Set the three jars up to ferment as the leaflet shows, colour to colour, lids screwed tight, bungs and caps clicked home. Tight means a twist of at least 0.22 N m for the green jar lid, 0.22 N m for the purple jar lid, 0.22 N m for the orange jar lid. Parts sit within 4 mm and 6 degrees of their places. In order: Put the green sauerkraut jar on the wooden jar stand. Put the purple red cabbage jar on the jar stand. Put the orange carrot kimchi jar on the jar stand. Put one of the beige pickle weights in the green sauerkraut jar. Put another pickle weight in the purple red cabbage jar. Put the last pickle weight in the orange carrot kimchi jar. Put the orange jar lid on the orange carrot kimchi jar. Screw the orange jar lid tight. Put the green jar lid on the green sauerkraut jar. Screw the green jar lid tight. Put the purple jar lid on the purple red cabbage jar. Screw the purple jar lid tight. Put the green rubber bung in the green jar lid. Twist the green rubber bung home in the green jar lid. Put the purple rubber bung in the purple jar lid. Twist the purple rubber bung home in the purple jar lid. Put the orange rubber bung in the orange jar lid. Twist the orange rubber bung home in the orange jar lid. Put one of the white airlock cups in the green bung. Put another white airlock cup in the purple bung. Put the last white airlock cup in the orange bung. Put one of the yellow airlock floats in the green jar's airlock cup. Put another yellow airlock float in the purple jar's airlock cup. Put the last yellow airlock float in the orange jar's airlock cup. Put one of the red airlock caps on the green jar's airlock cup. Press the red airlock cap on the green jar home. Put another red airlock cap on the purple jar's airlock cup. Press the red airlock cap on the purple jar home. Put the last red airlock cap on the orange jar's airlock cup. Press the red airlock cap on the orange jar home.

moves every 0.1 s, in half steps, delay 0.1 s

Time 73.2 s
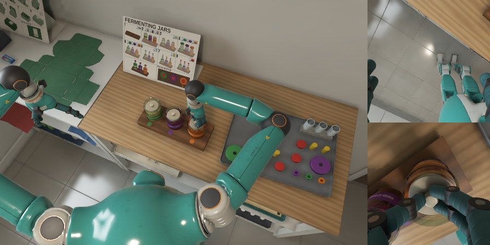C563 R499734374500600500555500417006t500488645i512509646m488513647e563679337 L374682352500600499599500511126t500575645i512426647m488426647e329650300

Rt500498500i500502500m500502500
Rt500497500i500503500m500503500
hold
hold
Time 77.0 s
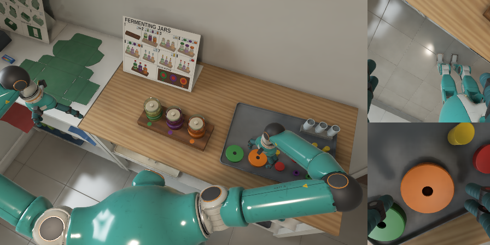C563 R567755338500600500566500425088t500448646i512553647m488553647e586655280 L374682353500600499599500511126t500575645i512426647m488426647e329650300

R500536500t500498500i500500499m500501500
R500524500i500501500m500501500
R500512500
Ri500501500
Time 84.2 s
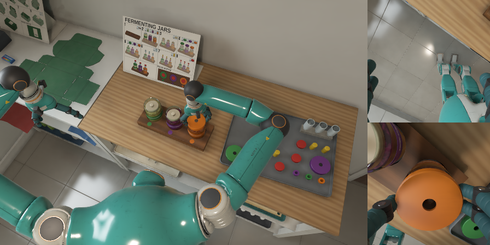C563 R498733373501600501599499512071t500455645i512543646m488544646e563680338 L374682352500600499599500511126t500575645i512426647m488426647e329650300

R503510501499592503500
R503510501499592503500
R501512502499592503500
R501510502501592502500
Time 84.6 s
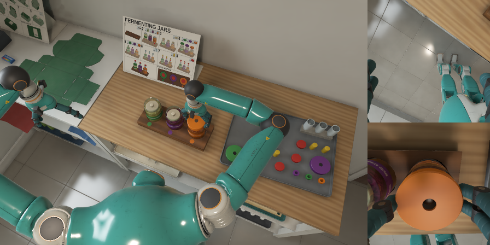C563 R499733373501600500585499448071t500456645i512543646m488545646e563680338 L374682352500600499599500511126t500575645i512426647m488426647e329650300

R503510501501594502500
R503510501501594502500
R501510502501592502500
R500510500503592501500
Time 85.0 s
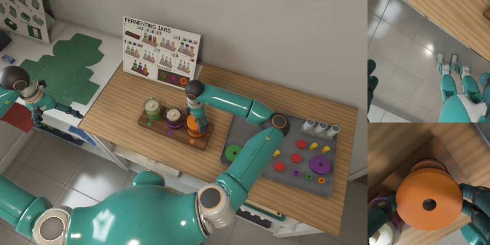C563 R499733373500600499534499406071t500456645i512543646m488545646e563680337 L374682352500600499599500511126t500575645i512426647m488426647e329650300

R502510499503592501500
R500512500502594499500
R500512500502594499500
R500510500502594499500
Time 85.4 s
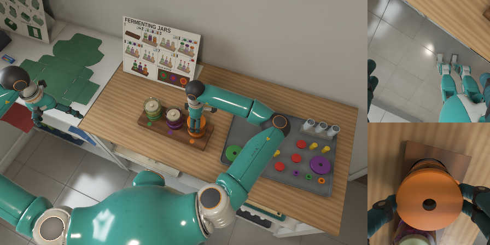C563 R499733373500600499467499405071t500455645i512543646m488545646e564680337 L374682352500600499599500511126t500575645i512426647m488426647e329650300

R500510500502592499500
R500512500504592498500
R500512500504592498500
R500510500501594497500
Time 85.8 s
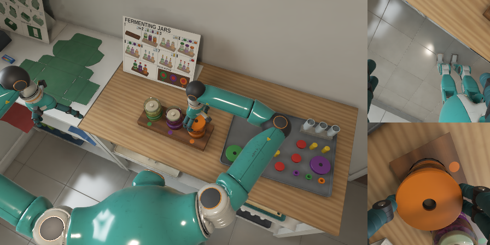C563 R499733372499600500416499446071t500455645i512543646m488544646e564680337 L374682352500600499599500511126t500575645i512426647m488426647e329650300

R500510500501594497500
R500510500501586497500
R500512500501574497500
R501512502500550496500
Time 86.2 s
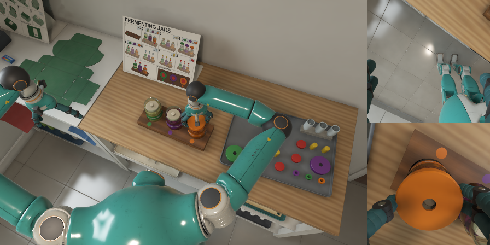C563 R499733372498600501400498505071t500455645i512543646m488544646e565680336 L374682352500600499599500511126t500575645i512426647m488426647e329650300

R501510502498522496500
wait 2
Rt500536491i500470494m500468494
R501506502t500518498i500485499m500484499
R501500502498498496500t500499500i500500501m500500501
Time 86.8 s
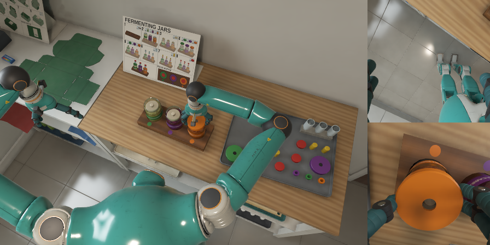C563 R499733372498600500401498514072t500455645i512543646m488544646e564680336 L374682352500600499599500511126t500575645i512426647m488426647e329650300

R503500501498476496500t500499500i500502500m500502500
R503500501501448497500t500498500i500503500m500503500
R503500501501420497500t500497500i500503500m500503500
R503500501499402498500t500495500i500505500m500505500
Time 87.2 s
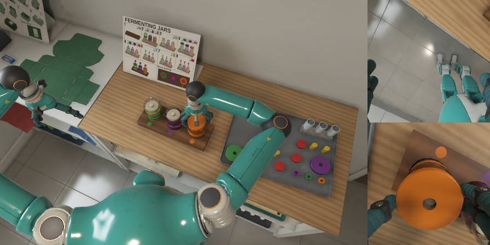C563 R499733373500600500402500479078t500452645i512547646m488548646e564680337 L374681352500600500599500511126t500575645i512426647m488426647e329650300

R501502502499396498500i500505500m500504500
R499502503500394500500t500498500i500503500m500502500
R499500503500392500500i500501500m500499500
R501500502498392501500m500499500e500498500
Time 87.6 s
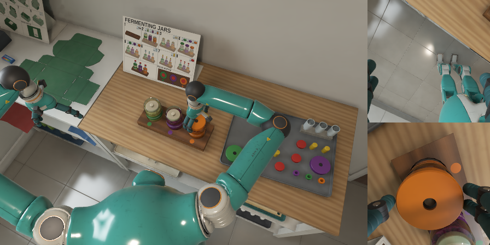C563 R499733373500600500445500416085t500448645i512551646m488551647e564681337 L374681352500600500599500511126t500575645i512426647m488426647e329650300

R501502502498394501500
R499502503500394500500
R499502503500394500500
R499500503500392500500
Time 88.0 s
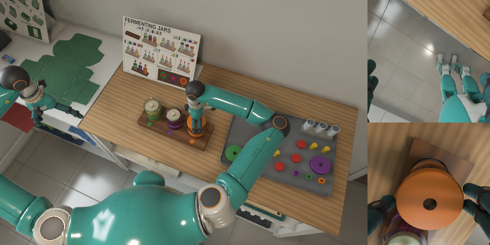C563 R499733373500600500520500402085t500449645i512551646m488550647e564681337 L374682352500600499599500511126t500575645i512426647m488426647e329650300

R498500501500394500500
R498502501500394500500
R498502501498394501500
R498500501498396501500e498498501
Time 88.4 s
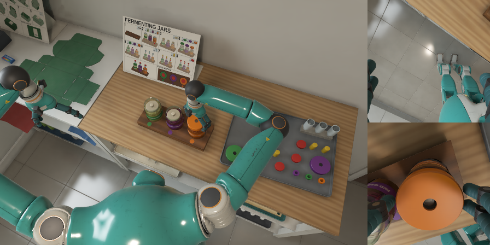C563 R499733374500600500584500445085t500449645i512551646m488550647e563683338 L374682352500600499599500511126t500575645i512426647m488426647e329650300

R497500499500410500500
R497500499500430500500
R500502500500460500500
hold
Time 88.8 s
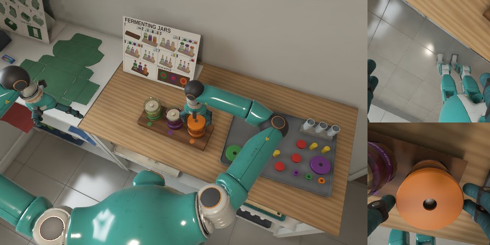C563 R498733374500600500600500494085t500449645i512551646m488550647e563682338 L374682352500600499599500511126t500575645i512426647m488426647e329650300

R500500500
Rt500504500i500495500m500496500
Rt500512500i500488500m500488500
Rt500509500i500493500m500493500
Rt500521498i500485499m500484499
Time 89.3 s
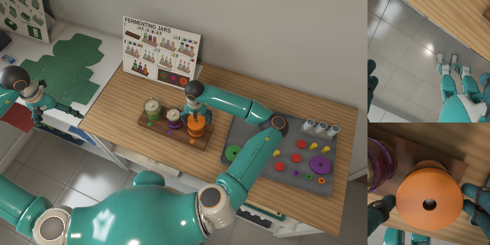C563 R499733374500600500600500494075t500454645i512545647m488547647e563682338 L374682352500600499599500511126t500575645i512426647m488426647e329650300

Rt500533494i500476497m500474497
Rt500537492i500473496m500470496
Rt500539489i500469494m500466494
Rt500539489
Ri500469494
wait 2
R500504500500514500500
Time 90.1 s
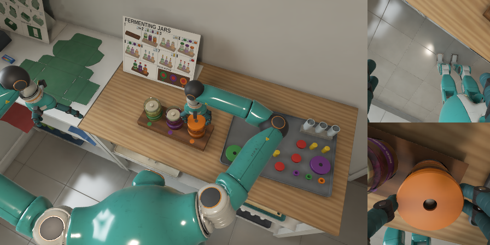C563 R498733374500600500600500494072t500456645i512544646m488546647e563682338 L374682352500600499599500511126t500575645i512426647m488426647e329650300

R502508499500538500500
R503512501500562500500
R503514501500580500500
R502514499500588500500
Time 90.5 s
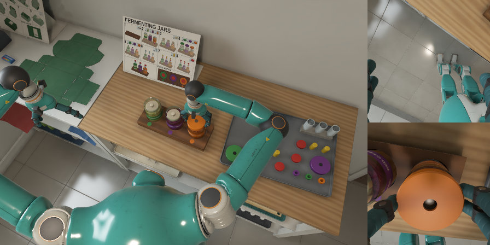C563 R499733374500600501593500463072t500457645i512544646m488546646e563682338 L374682352500600499599500511126t500575645i512426647m488426647e329650300

R504512498498592501500
R504512498498592501500
R502512499500592500500
R501512497500592500500
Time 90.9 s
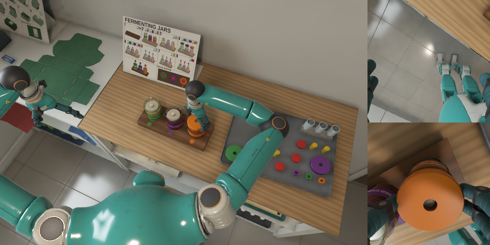C563 R499734374500600500550500413072t500457645i512544646m488546646e564682337 L374682352500600499599500511126t500575645i512426647m488426647e329650300

R501510497500592500500
R501510497500590500500
R501512497500586500500
R499510498500576500500
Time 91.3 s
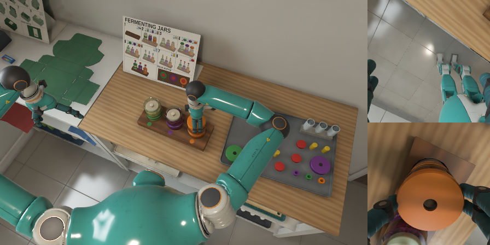C563 R499734373500600500486500401072t500457645i512544646m488546646e564682337 L374682352500600499599500511126t500575645i512426647m488426647e329650300

R499510498500564500500
R499512498499552498500
R499512498499540498500
R500512500500530500500
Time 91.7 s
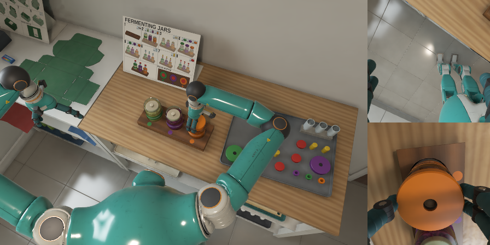C563 R499734373500600500446500416072t500456645i512544646m488546646e564682337 L374682352500600499599500511126t500575645i512426647m488426647e329650300

R500512500500526500500
R500512500500526500500
R498512501499526498500
R498512501499524498500
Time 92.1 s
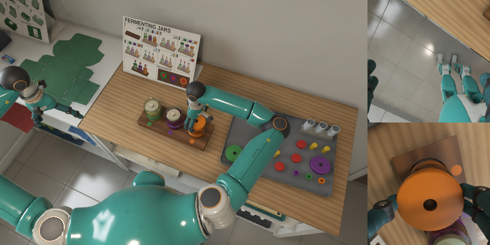C563 R499734373499600500431500428072t500457645i512544646m488546646e564682337 L374682352500600499599500511126t500575645i512426647m488426647e329650300

R498512501500522500500
R500512500500518500500
R501500502500496500500
hold
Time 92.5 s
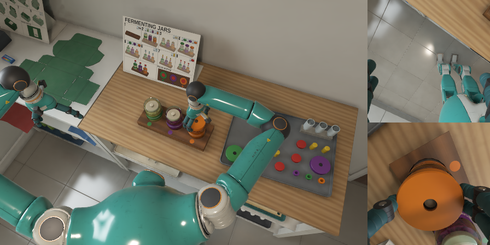C563 R499734373499600500423500437072t500456645i512544646m488546646e564682337 L374682352500600499599500511126t500575645i512426647m488426647e329650300

R499502503
hold
hold
R498504501500502500500
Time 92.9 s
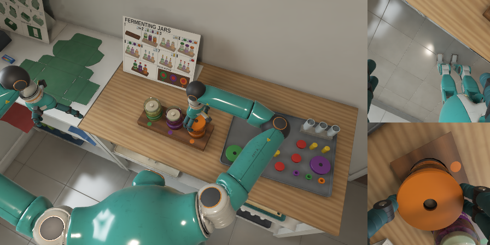C563 R499734373500600500425500433072t500456645i512544646m488546646e564682337 L374681352500600500599500511126t500575645i512426647m488426647e329650300

R500508500499512498500
R502510499499522498500
R502512499500526500500
R503512501500524500500
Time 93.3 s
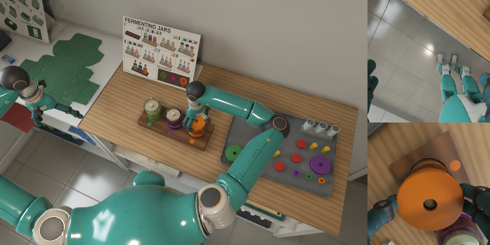C563 R499734373500600500419500441072t500457645i512544646m488546646e564682337 L374682352500600500599500511126t500575645i512426647m488426647e329650300

R503512501499516498500
hold
hold
R503506501499512498500
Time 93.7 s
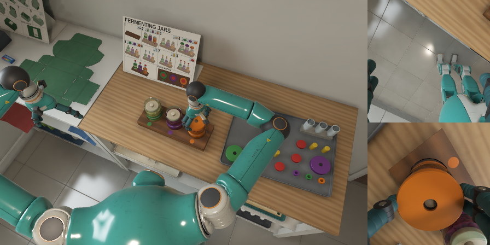C563 R499734373500600500415500447072t500457645i512544646m488546646e564682337 L374682352500600499599500511126t500575645i512426647m488426647e329650300

R503502501499520498500
R503502501499524498500
R503502501502524499500t500529494i500476497m500474497
R503502501502516499500t500510499i500492500m500491500
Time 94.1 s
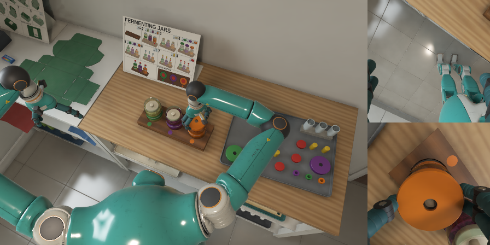C563 R499734373500600499409500458072t500457645i512544646m488546646e564682337 L374682353500600499599500511126t500575645i512426647m488426647e329650300

Rt500499500i500501500m500501500
Rt500498500i500502500m500502500
R500502500499502498500t500497500i500503500m500503500
R500502500t500496500i500503500m500503500
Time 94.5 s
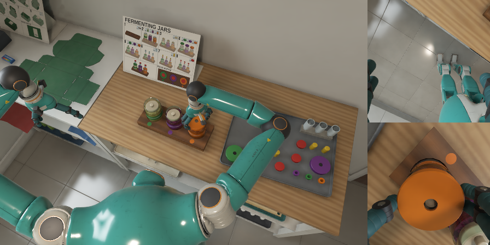C563 R500734373500600500407500462077t500454645i512547646m488549646e564682337 L374681352500600500599500511126t500575645i512426647m488426647e329650300

Rt500491500i500507500m500507500
Rt500493500i500505500m500505500
R500500500i500503500m500501500
hold
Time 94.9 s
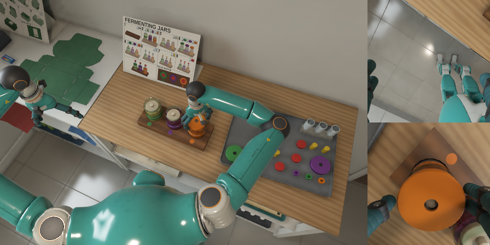C563 R500734373500600500407500463090t500447645i512553647m488555647e564682337 L374682352500600499599500511126t500575645i512426647m488426647e329650300

R500498500t500497500i500503500m500501500
R500482500t500497500
R500464500500494500500i500503500
R504450498500466500500t500498500
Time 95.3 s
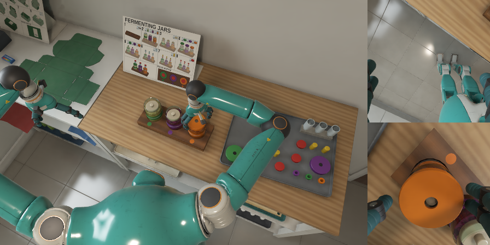C563 R500730373500600500408500461094t500444645i512555647m488555647e564681337 L374682353500600499599500511126t500575645i512426647m488426647e329650300

R512448492498434501500m500501500
R525456484498420501500
R539474475500418500500
R547494469500418500500
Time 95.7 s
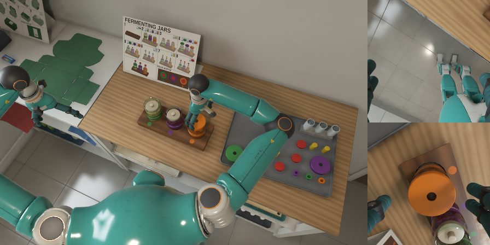C563 R505721369500600500441500419096t500443645i512555647m488556647e568677333 L374682353500600499599500511126t500575645i512426647m488426647e329650300

R549510468498418501500
R549520468498418501500
R549522468498418501500
R548524466498418501500
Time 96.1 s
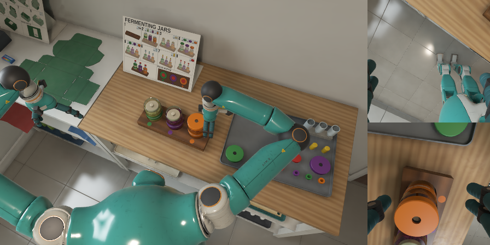C563 R515724362500600500497500400096t500443645i512555647m488556647e577676322 L374682353500600499599500511126t500575645i512426647m488426647e329650300

R546524467500418500500
R546522467500418500500
R549522468498418501500
R549522468498418501500
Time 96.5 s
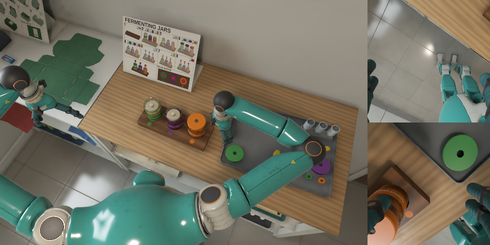C563 R526729355500600500555499417096t500443645i512555647m488556647e584672309 L374682352500600499599500511126t500575645i512426647m488426647e329650300

R549522468501418502500
R546524467501418502500
R545528468498418501500
R540536472498418501500
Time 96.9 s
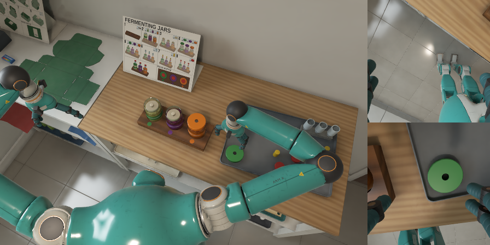C563 R536734348500600500593500463096t500443645i512556647m488556647e587664296 L374682352500600499599500511126t500575645i512426647m488426647e329650300

R537544476500418500500
R527550483501418502500
R518552487501420502500
R510544493500436500500
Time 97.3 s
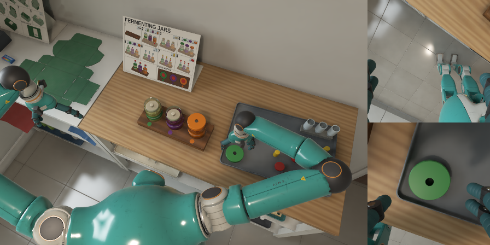C563 R542744344500600500598500522096t500443645i512556647m488556647e587661291 L374682352500600499599500511126t500575645i512426647m488426647e329650300

R505534497500454500500
R502518499500476500500
R500506500500492500500
hold
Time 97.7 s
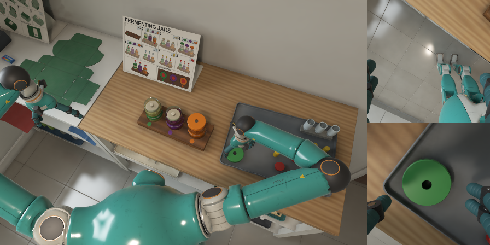C563 R542749344500600500591500543096t500443645i512556647m488556647e587663291 L374682353500600499599500511126t500575645i512426647m488426647e329650300

hold
R499516503t500503500i500497500m500497500
R496532506t500508501i500495501m500495501
R497544504t500503500i500498500m500498500
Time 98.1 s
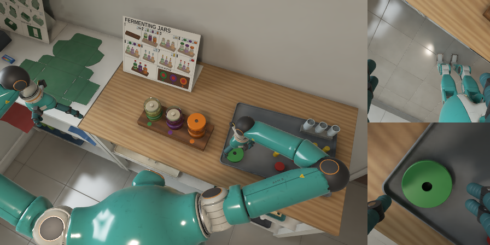C563 R542752345500600500591500542091t500445645i512554647m488554647e587665293 L374682352500600499599500511126t500575645i512426647m488426647e329650300

R499544503t500509501i500494501m500494501
R500538500t500498500i500501500m500501500
R500526500t500504500i500495500m500495500e501510511
R500514500t500496499i500502499m500502499
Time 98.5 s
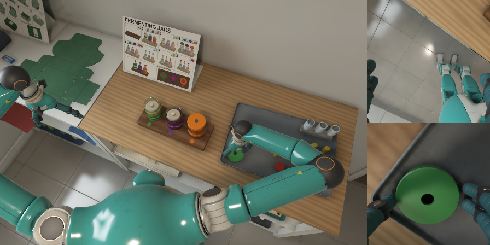C563 R542761345500600499591500542085t500449646i512551647m488551647e588670296 L374682352500600499599500511126t500575645i512426647m488426647e329650300

hold
Rt500496500
Rt500504500i500496500m500496500
Rt500513500i500488500m500488500
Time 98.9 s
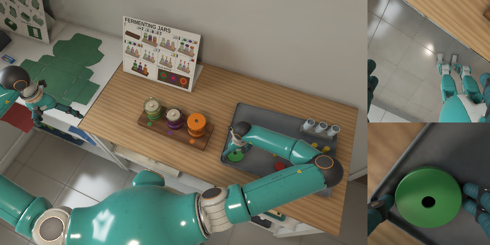C563 R542761345500600500591500542087t500447645i512551646m488551646e588670296 L374682353500600499599500511126t500575645i512426647m488426647e329649300

Rm500488500
Rt500508500i500493500m500495500
Rt500520497i500485499m500486499
Rt500535493i500474497m500475497
Rt500537491i500471496m500472496
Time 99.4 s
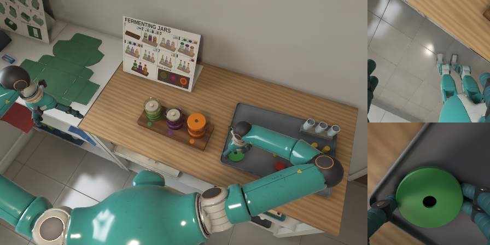C563 R542761345500600500591500542072t500456645i512546646m488545647e588670296 L374682353500600499599500511126t500575645i512426647m488426647e329649300

Rt500539489i500466494m500467494
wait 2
R500480500500496500500
R498456501501492502500
R494428505501480502500
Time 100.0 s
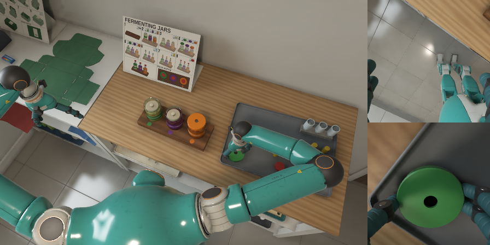C563 R542758345500600500590500544072t500457645i512546646m488545646e588667295 L374682353500600499599500511126t500575645i512426647m488426647e329649300

R486410509500468500500
R472404515500464500500
R458410524498462501500
R443422534498462501500
